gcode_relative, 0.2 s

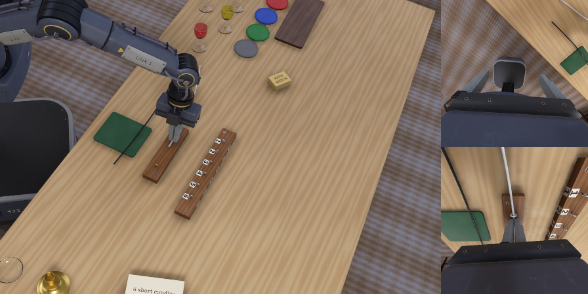R 568 -427 839, -11 -19 -98, 86 -50 0, 3. L 444 -41 1063, 0 0 -100, 0 -100 0, 110. Camera 419 -1254 2036, 19 54 -82, 98 -18 11

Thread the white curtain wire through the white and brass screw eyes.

T1 G91 G1 X-17.9 Y-23.3 Z-1.2 A5.7 B-3.2 C-2.9 S0.0
T2 G91 G1 X-0.5 Y-0.4 Z0.2
